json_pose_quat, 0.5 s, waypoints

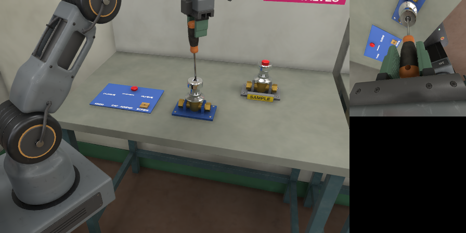R 606 -21 1115, 0 0 -100, -36 -93 0, 30. Base. Camera -95 -588 1430, 59 57 -57, 68 -73 -2
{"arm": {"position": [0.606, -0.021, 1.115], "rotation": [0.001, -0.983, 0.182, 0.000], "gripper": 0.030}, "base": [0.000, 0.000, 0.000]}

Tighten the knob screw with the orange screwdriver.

{"arm": {"position": [0.605, -0.021, 1.113], "rotation": [0.001, -0.983, 0.183, 0.000], "gripper": 0.021}}
